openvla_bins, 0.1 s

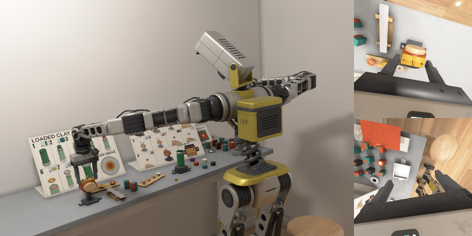R 441 10 2037, 8 98 20, 89 3 -46, 110. L -392 264 1548, 8 98 20, -79 19 -58, 68. Base. Camera 645, -8 -98 -20

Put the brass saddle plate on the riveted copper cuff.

128 128 128 128 128 128 255 128 124 127 128 128 128 169 128 128 128
